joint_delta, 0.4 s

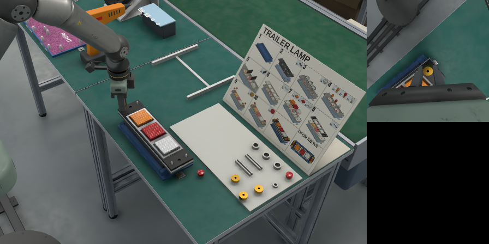R joints 21 32 22 111 -18 40 -134, 518 -32 91, 0 0 -100, 57 82 0, 25. Torso joints 515. Base. Camera 39 -1030 1089, 42 58 -70, 81 -58 1

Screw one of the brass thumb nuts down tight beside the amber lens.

R494513494500492486507494 B500500500
